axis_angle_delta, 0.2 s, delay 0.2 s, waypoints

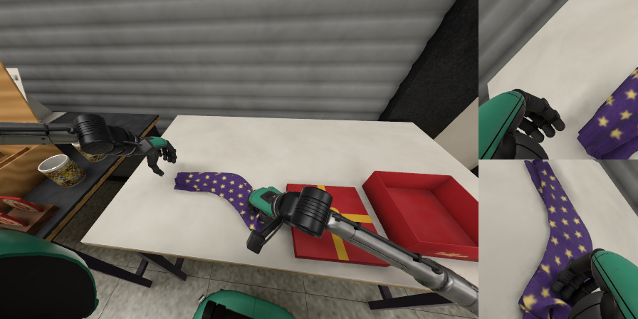R 357 36 837, 1 0 -100, 67 74 1, 38, tips 15 20 125, 21 73 125, 4 72 125, -12 73 121, -28 72 109. L 425 358 907, -1 0 -100, -100 4 1, 44, tips 15 -17 124, 21 -76 125, 4 -76 125, -13 -77 122, -28 -78 110. Base. Head 15 37. Camera 145 23 1283, 68 21 -71, 26 -97 -4

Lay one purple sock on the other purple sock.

right position: 0.4 0.4 -0.3; rotation: -0.69 0.72 -0.01 0.7; gripper: 2.3; thumb: 0.0 0.8 0.0; index: 0.0 -0.8 0.0; middle: 0.0 -0.7 0.0; ring: 0.0 -0.7 0.0; little: 0.0 -0.9 0.0
left position: 0.1 0.8 0.7; rotation: -0.03 -0.01 -1.00 15.4; gripper: 4.4; thumb: 0.0 0.1 0.0; index: 0.0 0.0 0.0; middle: 0.0 0.0 0.0; ring: 0.0 0.1 0.0; little: 0.0 0.0 0.0
base: 0.0 0.0 0.0
